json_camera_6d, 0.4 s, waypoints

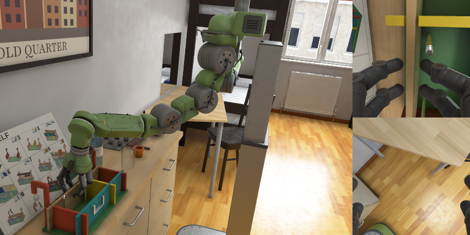R 309 -206 2146, -33 71 62, 87 -3 49, 126, tips 18 -74 147, 18 74 147, -18 74 147, -18 -74 147. L -358 251 1066, -24 90 35, 93 32 -18, 19, tips 19 17 146, 18 -18 147, -18 -17 146, -18 18 146. Base. Camera 686, 9 -94 -32
{"right": {"position": [0.309, -0.206, 2.146], "rotation": [-0.371, -0.705, 0.605, 0.868, -0.033, 0.495], "gripper": 0.126, "thumb": [0.018, -0.074, 0.147], "index": [0.018, 0.074, 0.147], "middle": [-0.018, 0.074, 0.147], "ring": [-0.018, -0.074, 0.147]}, "left": {"position": [-0.358, 0.251, 1.066], "rotation": [0.278, -0.285, 0.917, 0.929, 0.321, -0.182], "gripper": 0.019, "thumb": [0.019, 0.017, 0.146], "index": [0.018, -0.018, 0.147], "middle": [-0.018, -0.017, 0.146], "ring": [-0.018, 0.018, 0.146]}, "base": [0.000, 0.000, 0.000]}

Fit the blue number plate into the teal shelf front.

{"right": {"position": [0.309, -0.206, 2.146], "rotation": [-0.371, -0.705, 0.605, 0.868, -0.033, 0.495], "gripper": 0.126, "thumb": [0.018, -0.074, 0.147], "index": [0.018, 0.074, 0.147], "middle": [-0.018, 0.074, 0.147], "ring": [-0.018, -0.074, 0.147]}, "left": {"position": [-0.354, 0.217, 1.055], "rotation": [0.278, -0.285, 0.917, 0.929, 0.322, -0.182], "gripper": 0.020, "thumb": [0.019, 0.018, 0.146], "index": [0.018, -0.019, 0.147], "middle": [-0.018, -0.018, 0.146], "ring": [-0.018, 0.018, 0.146]}, "base": [0.000, 0.000, 0.000]}
